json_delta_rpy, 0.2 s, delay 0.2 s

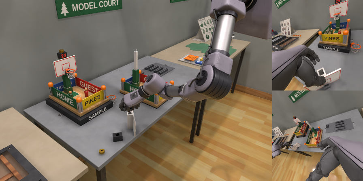R 348 -212 409, -57 67 -48, 82 38 -43, 96, tips 15 -12 123, 26 105 124, 5 106 125, -16 106 122, -40 102 103. L 290 500 140, 32 -13 -94, -38 -92 0, 50, tips 15 -14 125, 23 -79 125, 5 -79 126, -11 -40 66, -27 -38 59. Base. Camera -505 947 753, 75 -45 -49, -51 -86 1

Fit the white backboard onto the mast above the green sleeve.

{}
